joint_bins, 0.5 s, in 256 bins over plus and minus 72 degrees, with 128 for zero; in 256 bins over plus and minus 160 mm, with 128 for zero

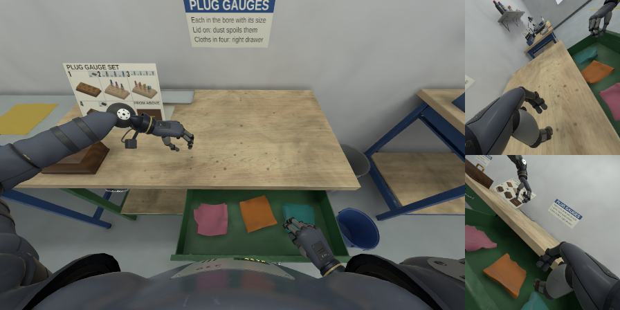R joints 27 74 -124 135 -83 -71 116, 220 -197 908, 48 21 -85, 78 33 53, 23, tips 15 28 124, 24 66 126, 6 65 125, -10 40 66, -21 39 60. L joints 65 61 -76 100 110 -50 -49, 507 198 1010, 4 -14 -99, -27 95 -15, 34, tips 14 -23 124, 24 -72 125, 7 -71 125, -10 -40 66, -22 -39 59. Torso joints 791. Base. Head 0 54. Camera 123 0 1493, 58 0 -81, 0 -100 0

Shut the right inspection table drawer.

123 129 125 122 113 123 136 48 128 131 128 128 126 127 128 127 128 128 128 128 128 128 128 128 128 128 128 128 128 128 91 128 128 128 128 128 128 128 128 128 128 128 128 128 128 128 128 128 128 128 128 128
